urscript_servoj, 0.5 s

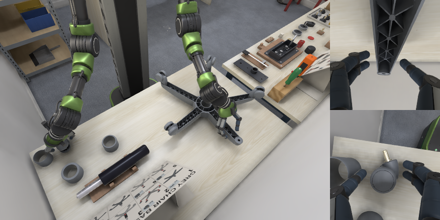R joints 28 14 71 -42 -65 -140, 449 -534 41, -33 -16 -93, -44 90 0, 72, tips 0 -46 146, 12 43 146, -12 43 146. L joints -10 28 50 -54 -62 -45, 749 200 79, 61 1 -79, -1 100 0, 60, tips 0 39 145, 12 -38 146, -12 -39 147. Torso joints 656. Base. Camera 967 -295 855, -49 28 -83, 44 90 4
servoj([0.4829, 0.2360, 1.2377, -0.7270, -1.1370, -2.4415]) # right
rq_move(109) # right
set_thumb([0.000, -0.046, 0.146]) # right
set_index([0.012, 0.043, 0.146]) # right
set_middle([-0.012, 0.043, 0.146]) # right
servoj([-0.1719, 0.4935, 0.8655, -0.9460, -1.0852, -0.7879]) # left
rq_move(134) # left
set_thumb([0.000, 0.039, 0.145]) # left
set_index([0.012, -0.038, 0.146]) # left
set_middle([-0.012, -0.039, 0.147]) # left
set_torso([0.656])
set_base([0.000, 0.000, 0.0000])

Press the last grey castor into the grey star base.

servoj([0.4785, 0.2491, 1.1847, -0.7473, -1.1151, -2.4131]) # right
rq_move(144) # right
set_thumb([0.000, -0.037, 0.146]) # right
set_index([0.012, 0.034, 0.146]) # right
set_middle([-0.012, 0.034, 0.146]) # right
servoj([-0.1706, 0.5244, 0.7586, -0.9787, -1.0380, -0.7176]) # left
rq_move(170) # left
set_thumb([0.000, 0.029, 0.145]) # left
set_index([0.012, -0.029, 0.146]) # left
set_middle([-0.012, -0.030, 0.147]) # left
